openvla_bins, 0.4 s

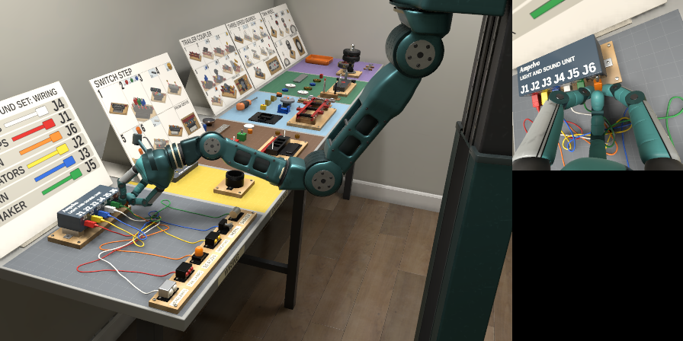R -301 74 1392, -64 68 37, 72 36 59, 8, tips 0 -12 153, 14 8 155, 7 -4 137. Base. Camera 674, 6 -92 -39

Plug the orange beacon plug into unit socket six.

128 128 128 128 128 128 8 128 129 128 128 128 128 128 128 128 128 128 128
